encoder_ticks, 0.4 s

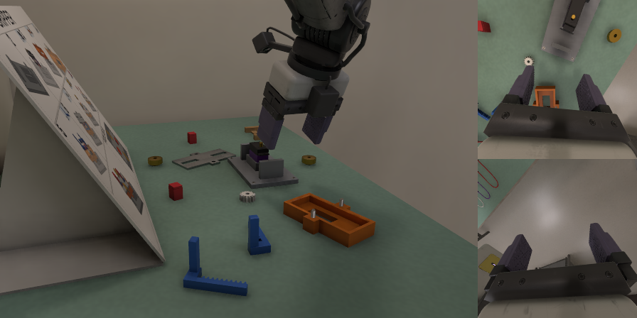R joints 111 11 -87 93 -66 88 22, 446 68 321, -4 14 -99, 88 -46 -10, 94. L joints 108 60 -124 103 -105 60 57, 562 385 95, 34 9 -93, 15 -99 -4, 69. Torso joints 257. Base. Camera 28 653 264, 89 -31 -33, -33 -94 1
3313,2171,1053,3107,1300,3044,2297,94,3274,2725,642,3222,856,2727,2694,69,257,0,0,2048

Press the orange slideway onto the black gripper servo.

3315,2170,1054,3104,1301,3046,2296,94,3258,2837,656,3405,764,2796,2876,88,256,0,0,2048
